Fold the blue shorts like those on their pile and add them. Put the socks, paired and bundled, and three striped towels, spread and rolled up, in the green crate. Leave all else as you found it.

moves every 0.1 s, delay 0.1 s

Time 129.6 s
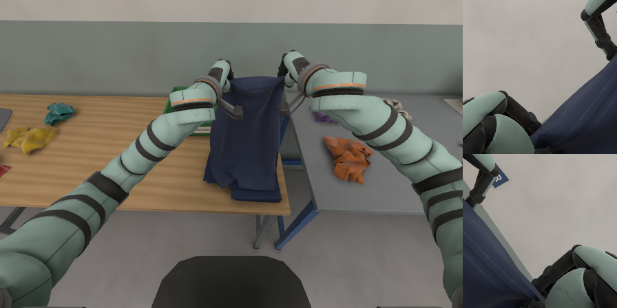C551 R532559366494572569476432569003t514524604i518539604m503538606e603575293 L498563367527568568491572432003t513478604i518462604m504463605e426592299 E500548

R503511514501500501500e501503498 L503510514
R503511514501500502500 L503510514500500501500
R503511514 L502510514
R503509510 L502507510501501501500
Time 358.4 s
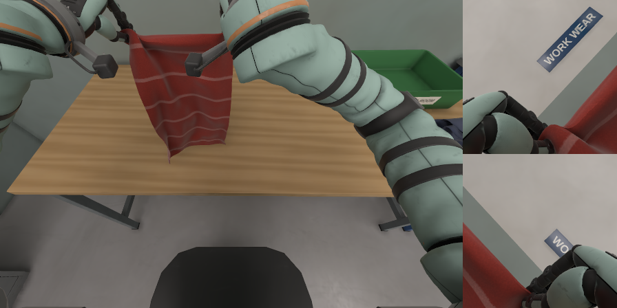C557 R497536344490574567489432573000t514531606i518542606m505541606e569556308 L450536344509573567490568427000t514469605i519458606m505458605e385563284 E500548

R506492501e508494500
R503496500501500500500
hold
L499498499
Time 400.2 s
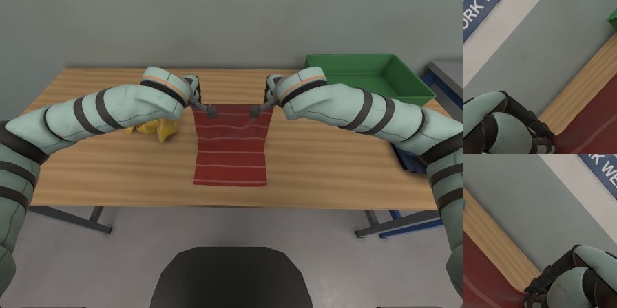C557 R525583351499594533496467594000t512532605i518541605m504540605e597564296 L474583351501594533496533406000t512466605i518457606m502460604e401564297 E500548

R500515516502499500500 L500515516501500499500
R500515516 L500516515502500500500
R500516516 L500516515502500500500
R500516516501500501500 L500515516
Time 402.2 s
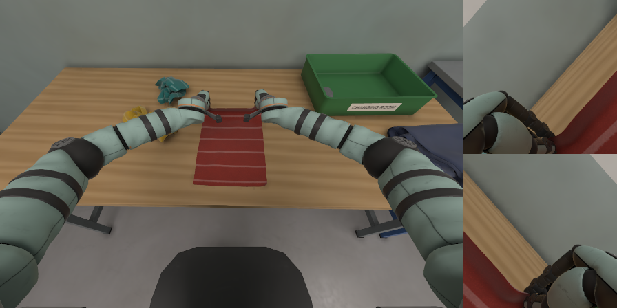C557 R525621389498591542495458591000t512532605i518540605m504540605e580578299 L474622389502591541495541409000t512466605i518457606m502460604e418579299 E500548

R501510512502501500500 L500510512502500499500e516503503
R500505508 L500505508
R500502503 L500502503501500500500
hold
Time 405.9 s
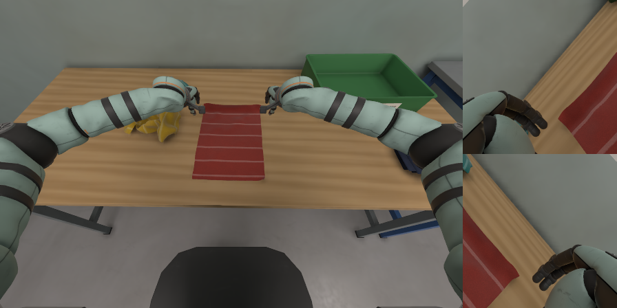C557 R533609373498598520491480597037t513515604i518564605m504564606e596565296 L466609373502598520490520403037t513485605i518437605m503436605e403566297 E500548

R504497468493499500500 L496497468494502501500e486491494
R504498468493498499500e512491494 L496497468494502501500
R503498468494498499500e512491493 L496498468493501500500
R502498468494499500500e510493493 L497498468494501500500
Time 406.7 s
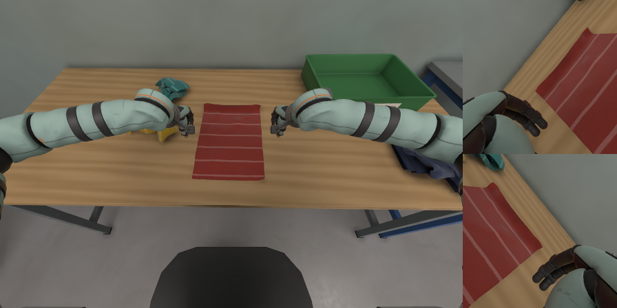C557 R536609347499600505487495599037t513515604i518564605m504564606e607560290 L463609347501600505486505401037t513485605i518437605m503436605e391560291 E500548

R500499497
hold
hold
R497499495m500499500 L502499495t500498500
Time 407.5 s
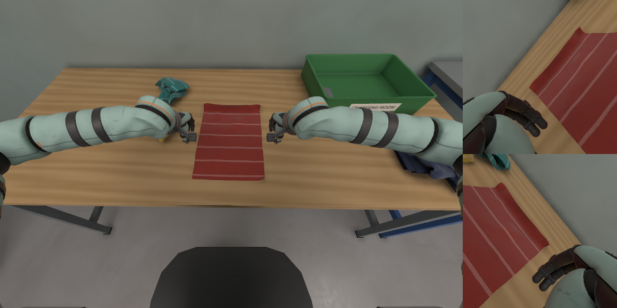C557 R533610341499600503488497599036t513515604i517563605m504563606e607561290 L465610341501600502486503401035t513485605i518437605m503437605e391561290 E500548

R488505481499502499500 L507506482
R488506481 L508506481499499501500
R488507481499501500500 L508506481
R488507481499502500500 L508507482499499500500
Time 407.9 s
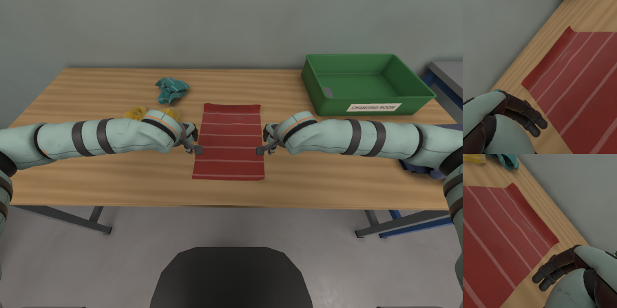C557 R527613333500600502490498599036t513515604i517563605m504563606e603564292 L468613333500600501488501401035t513485605i518437605m503437605e392563290 E500548

R489507481499502500500 L509508482
R489508481499501500500 L509508481499499500500
R489508481499501500500 L509508481
R489508481 L510508481
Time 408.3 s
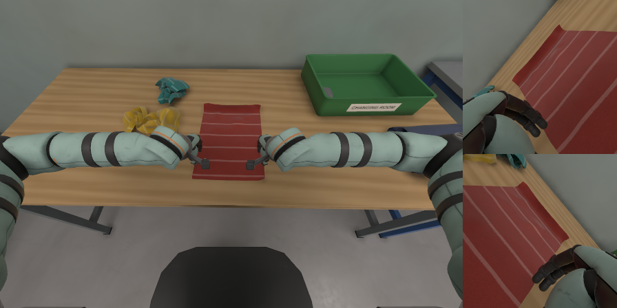C557 R522617325500600501492499600036t513515604i517563605m504563606e599568293 L472617326500600500489500401035t513485605i518437605m503437605e394567291 E500548

R488508481 L511507482
R489509482e488509504 L512508482
R490509483 L510510482
R492513485 L507513485
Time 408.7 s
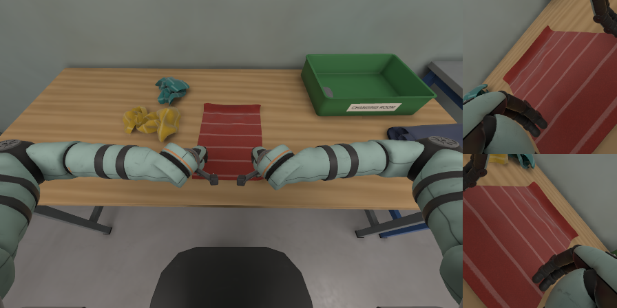C557 R517622317500600500493500600036t513515604i517563605m504563606e595573295 L476621318500600500489500401035t513485605i518437605m503437605e398572292 E500548

R496516489 L505516489
R498514494 L503514494
R500510497 L501510497e502504499
R500505498 L500505498
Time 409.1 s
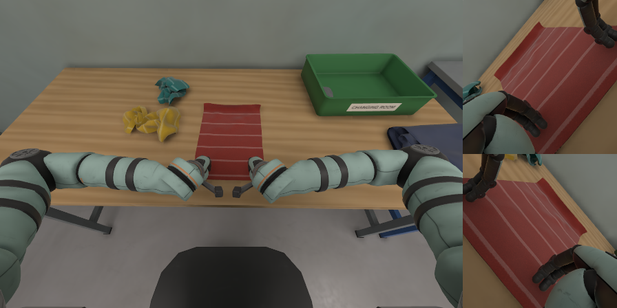C557 R516628314500600500493500600036t513515604i517563605m504563606e592578294 L478628314500600500489500401035t513485605i518437605m503437605e401578291 E500548

hold
hold
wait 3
R500499500 L500499500
hold
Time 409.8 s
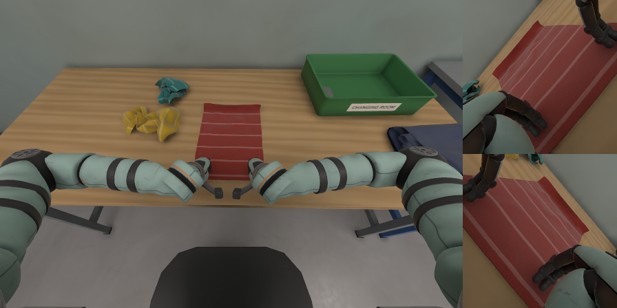C557 R516629313500600500493500600036t513515604i517563605m504563606e592579293 L478629314500600500489500401035t513485605i518437605m503437605e401578291 E500548

hold
hold
R500500499 L500501499
R500503499500501499500 L500504499
R500503499 L500503499
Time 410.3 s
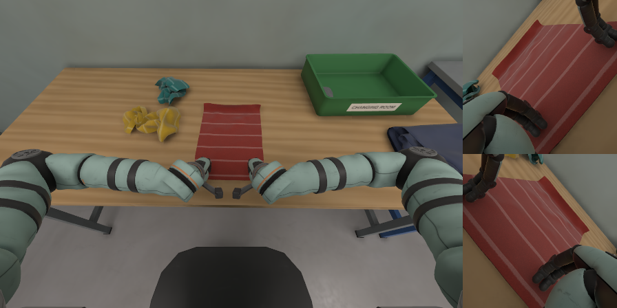C557 R516630314500600500493500600036t513515604i517563605m504563606e592579293 L478630314500600500489500401035t513485605i518437605m503437605e401578291 E500548

R500500499 L500499499
hold
L500499499
R500499499
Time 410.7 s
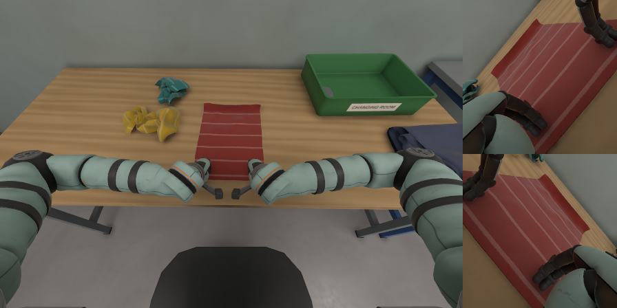C557 R516631313501600500494500600036t513515604i517563605m504563606e592580293 L478630314500600500489500401035t513485605i518437605m503437605e401579291 E500548

hold
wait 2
R500499497 L500499498
R500499493 L500500494
R500500491 L501500491
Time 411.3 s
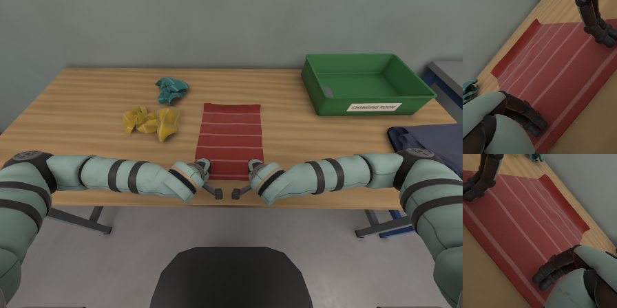C557 R516631313501600500494500600036t513515604i517563605m504563606e592580293 L478631314500600500489500401035t513485605i518437605m503437605e401579290 E500548

R500500491 L501501491
R500500491500500501500 L500501491
R500500491 L500501491
R501500491 L500501491
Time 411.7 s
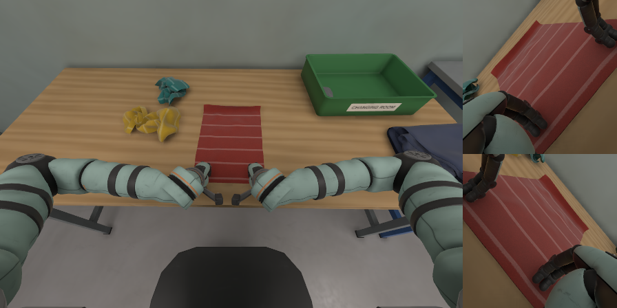C557 R516631310500600500494500600036t513515604i517563605m504563605e592582292 L478631311500600500489501401035t513484605i518437605m503437605e401581290 E500548

R500501491 L500501490
R500501491 L500501490
R500500490m500499500 L500501491t500502500i500501501
R500500492 L501501492
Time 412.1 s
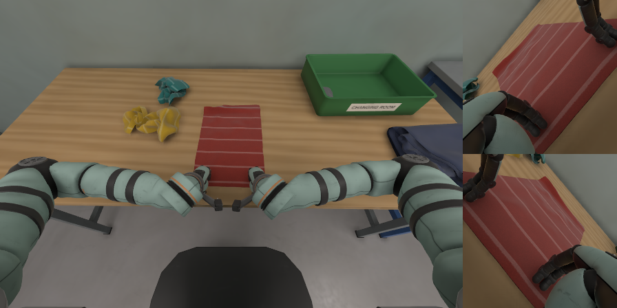C557 R516631307500600501493499600036t513515604i517563605m504564605e592583291 L478631308500600501489501401034t513483605i518436605m503436605e401582289 E500548

Lm500501501
hold
Lt500499500i500503500
L500502498t500499500
Li500503499m500500499
Ri501500500 Li500503499
Li500503499
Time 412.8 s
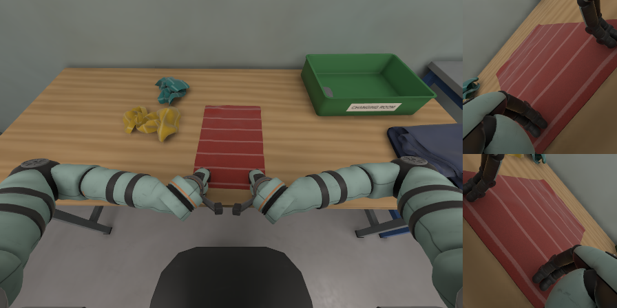C557 R516631305500600501494499600036t513515604i518563605m504563605e592584291 L478631306500600501489501401035t513484605i518436606m503437605e401583289 E500548

R500501499
hold
Lt500501500
Rm499499500
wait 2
Rt500505500i500496500m500495500 Lt500495500i500504500m500504501
Rm500496500
Ri500496500m500496500
Rt500504500i500496500m500496500 Lt500495500i500504500m500505500
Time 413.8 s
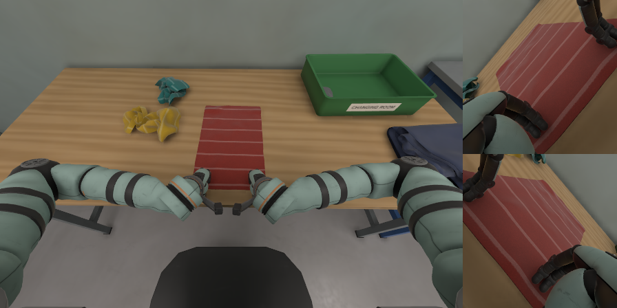C557 R516631305500600501494499600031t513518604i518561605m503560605e592584291 L478631306500600501489501401030t513482605i518440605m503440605e401583289 E500548

Rt500504500i500496500m500496500 Lt500495500i500504500m500505500
Rt500504500i500496500m500496500 Li500504500
Rt500504500i500496500m500496500 Lt500495500i500504500m500505500
R499502499t500504500i500496500m500496500 Lt500494499i500504500m500505500
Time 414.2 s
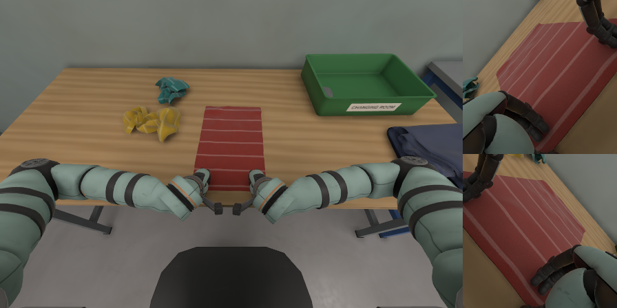C557 R516631305500600501494499600023t513521605i518557605m503557605e592584291 L478631306500600500489500401022t512479605i518443605m503445605e401583289 E500548

Rt500504500i500496500m500496500 Li500504500
R500501499t500505500i500496500m500496500 Lt500494499i500504500m500505500
Rt500505499i500496500m500496500 Lt500496500i500504500m500505500
Rt500506499i500496500m500496500 Li500504500
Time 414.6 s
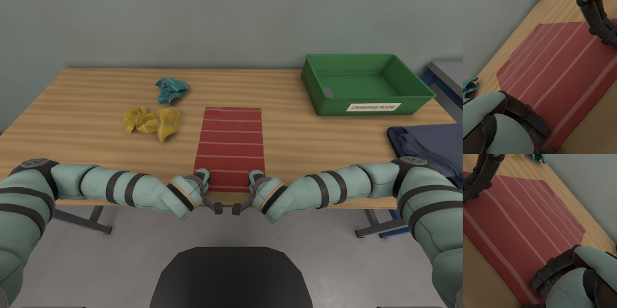C557 R516631305500600500494500600016t513524605i518553605m503552605e592584291 L478631306500600500489501401012t513474604i517448605m503450605e401583289 E500548

Rt500506499i500496500m500496500 Lt500497500i500504500m500505500
Rt500504500i500496500m500496500 Lt500496500i500504500m500505500
Rt500503500i500496500m500496500 Lt500495500i500504500
Rt500504500i500496500m500495500 Li500505500m500501500
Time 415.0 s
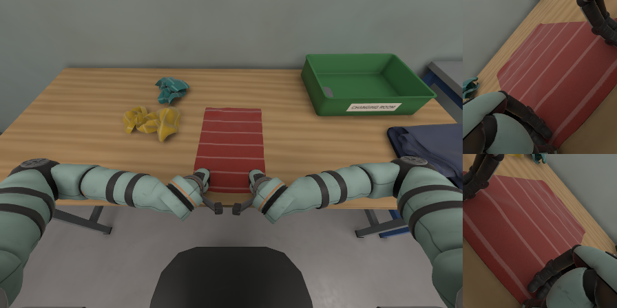C557 R516631305500600500494499600008t513528604i518548605m503549605e592584291 L478631306500600501489501401006t513471605i517452605m503455605e401583289 E500548

Rt500505500i500495500m501500500 Lt500493500i500505500
Rt500506500i500495500 Lt500495500i500505500
Rt500507500i500495500m500501500 Lt500497499i500507499
Rt500502499i500494498 L500502499t500496498
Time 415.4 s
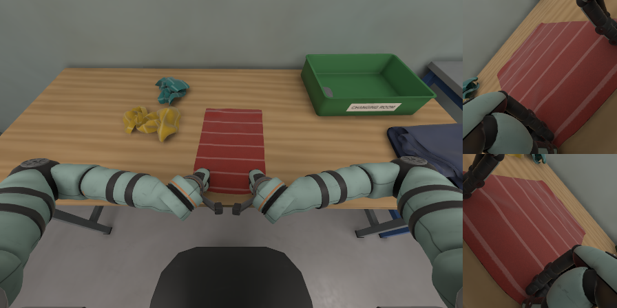C557 R516631305500600500494500600004t513530605i518545606m504548605e592584291 L478631306500600500489500401002t513469606i518455606m503455606e401583289 E500548

Rt500507498m500498500 Lt501488496i500506498m500503499
Rt501515495i499493497m500494498 Lt502481494i499507497m500506498
Rt502522492i498490496m500492497 Lt503475491i499510495m500507497
Rt503523491i498490495
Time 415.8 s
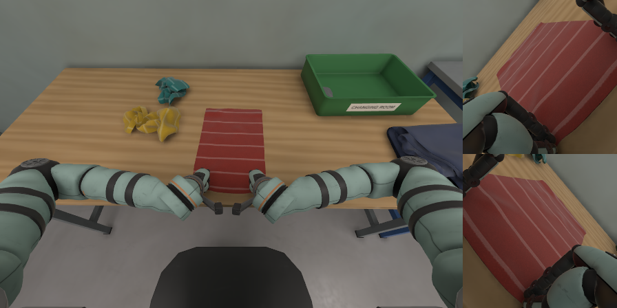C557 R516631305500600500494500600000t512532605i518538604m504547605e592584291 L478631306500600500489500401000t512468605i518461605m503455605e401583289 E500548

Rt504522491m500493497
Lt505481492m501504498
hold
R500501499
L499502499
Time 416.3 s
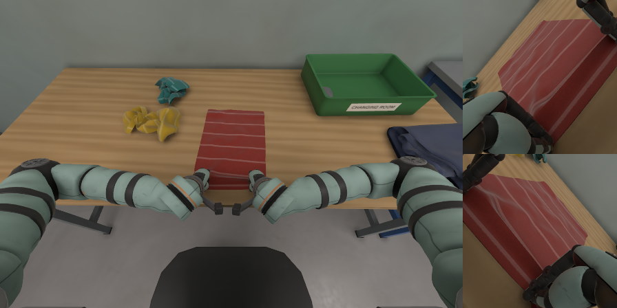C557 R516632305500600500494500600000t511542602i519536603m503543604e592584291 L478631306500600500489500401000t509463604i514459605m503458605e401583289 E500548

hold
R500502499
hold
hold
hold
L500501499
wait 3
L499502499
hold
hold
R500500500t504513494m501496499 L500501500
R500499500t503505497i498497498m501500500 L500499500t505490495i502506497m500500499
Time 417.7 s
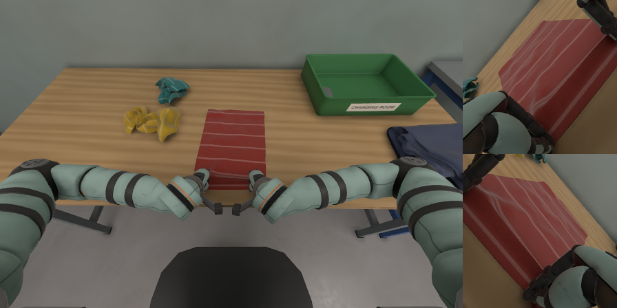C557 R516632305500600500494500600000t511542602i519537603m503543604e591585291 L478631306500600500489500401000t509463604i515459605m503458605e401583289 E500548

R500497500t502489501i500510502m500509501 L499498499t504505499i503493500m500490500
R500495500t502479502i500520502m500514501 L499496499500500501500t503517500i503483500m500484501
R499493500t502478502m500512501 L500494499t502518501i501482500m500486501
R499493500500499500500i501517501m500510501 L501494500m500490501
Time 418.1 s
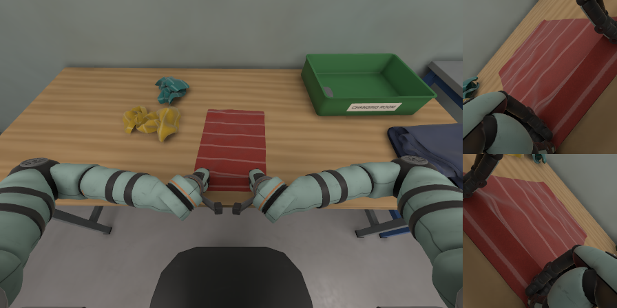C557 R516630305500600500494500600007t512531603i518548605m503553605e592584291 L478630306499600500489500401010t512471604i518450605m503447605e401583288 E500548

R500494500i499508500 L501494500i500494500m500496500
R500494500 L500494500
R500494501 L500495500
R500494502 L500495501
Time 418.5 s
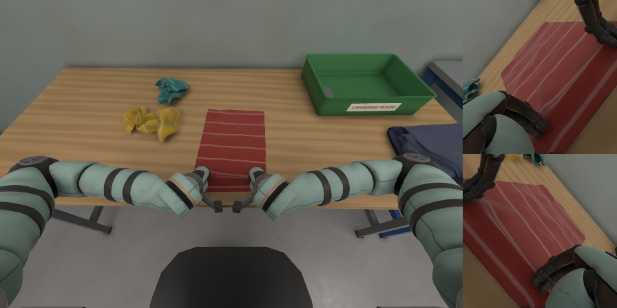C557 R516628305500600500493500600028t513519604i518559605m503560605e592583291 L478628306499600500489500401028t512481605i518440605m503441605e401582289 E500548

R500495503 L500495502499500500500
R500496503 L500495502
R500496503 L500496502500500500500
R500496504 L500497503
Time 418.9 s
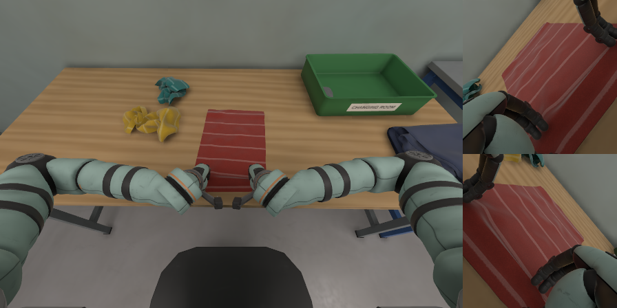C557 R515627307500600500493500600029t513519604i518559605m503560605e592581292 L478627307499600499489499401028t512481605i518440605m503441605e401580290 E500548

R500497504 L500497504
R500497504 L500497504
R500497504 L500497504
R500497503 L500497503
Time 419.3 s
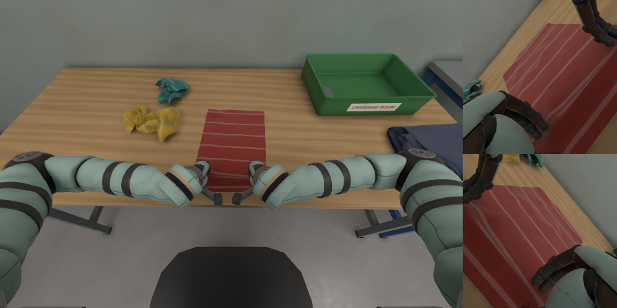C557 R516626309500600500493500600029t513519604i518559605m503560605e592580293 L478626309499600499489499401028t512481605i518440605m503441605e401579290 E500548

R500498502 L500497502
R500498502 L500498502
hold
hold
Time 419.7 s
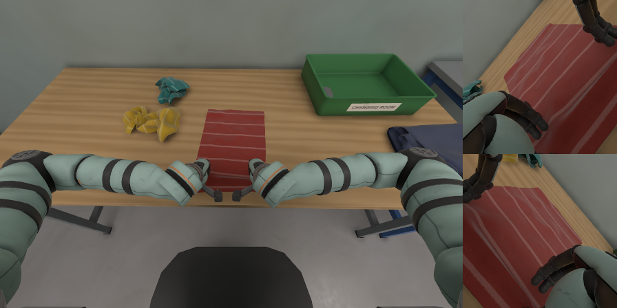C557 R516625311500600500493500600029t513519604i518559605m503560605e592580293 L478625311499600499489499401028t512481605i518440605m503441605e401579291 E500548

hold
R500503498 L501502498
R500507497 L501506496501500500500
R501508497 L500508496
R501508497500501500500 L500507497
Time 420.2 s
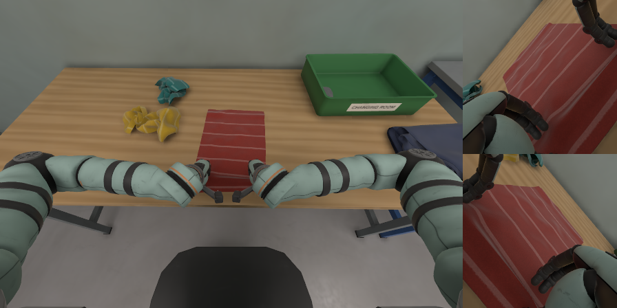C557 R515627310500600500493500600029t513519604i518559605m503560605e592581292 L478627310499600500489500401028t512481605i518440605m503441605e401580290 E500548

L501504497500500499500
hold
R500499499 L500499499
hold
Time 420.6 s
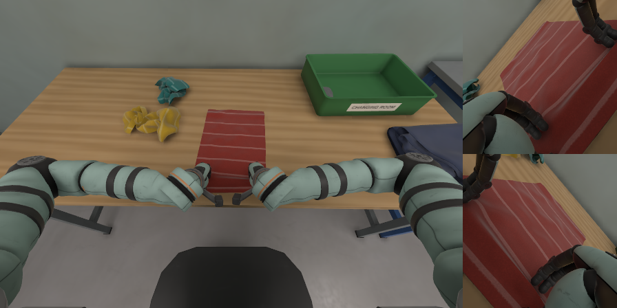C557 R516630310500600500494500600029t513519604i518559605m503560605e592582291 L478629309500600500489500401028t512481605i518440605m503441605e401582289 E500548

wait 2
R500499499 L500499499
R499503499 L500502500
R499506499 L499504500
R500505499
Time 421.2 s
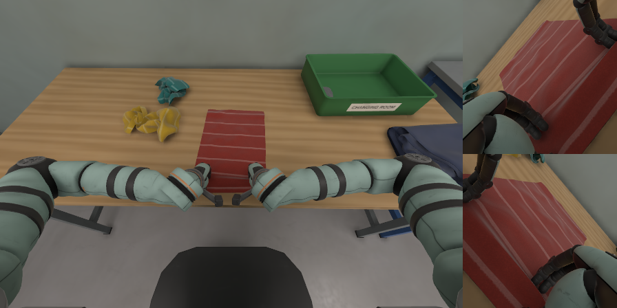C557 R516631310500600500494500600029t513519604i518559605m503560605e592583291 L478630310500600500489500401028t512481605i518440605m503441605e401582289 E500548

R500503499 L500499499
Rm501500500
R500502499
L500501500
R500501499t500501501
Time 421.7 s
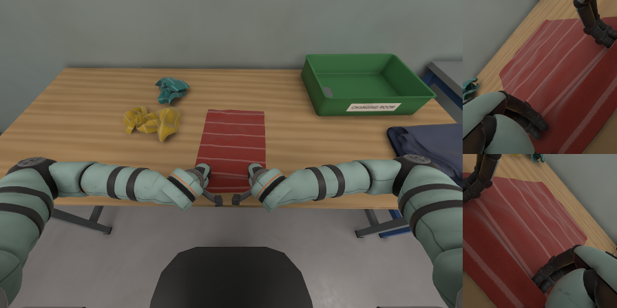C557 R515631310500600500494500600029t512518604i517559605m504560605e592583291 L478631310500600500489500401029t512481605i518440605m503441605e401582289 E500548

hold
Lt500499500
Rt501501500i501501500
Rt501501500
Rt501504500i500497500m500498500 Lt500496500i500501500m500503500
Rt500506500i500495500m500496500 Lt500495500i500504500m500505500
Rm500495500 L500501499
R501501499t500506500i500495500m500495500 Lt500495500i500504500m500505500
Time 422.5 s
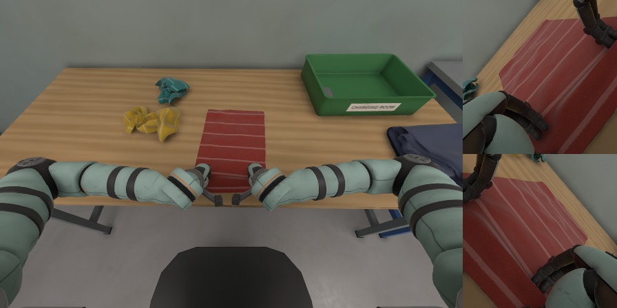C557 R515631310500600499494501600026t512520605i518558605m504558605e592583292 L478631310500600500489500401026t512480605i518441605m503443605e401582289 E500548

Rt501506499i500495500m500495500 Lt500495500i500504500m500505500
Rt500506499i500495500m500495500 Lt500495500m500505500
Rt500506500i500495500m500495500 Lt501494500i500504501m500505500
Ri500495500m500495500 Lt501494500i500504501m500505500
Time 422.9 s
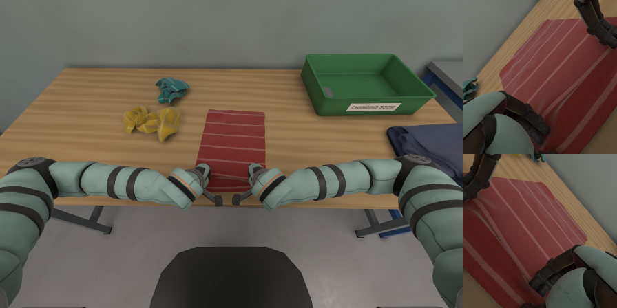C557 R516631310500600500494500600015t513525605i518552605m504552605e592583292 L478631310500600500489500401017t512477605i518446605m503449605e401582289 E500548

Rt500504500i500494500m500495500 Lt501493499i500505500m500505500
Rt500506500i500494500m499495500 Lt500493500i500507500m500505500
Rt500507500i500494500m499495500 L500501500t500493500i500507500m500506500
Rt500503500i500493499m500494500 Lt500494500i500506500m500506500
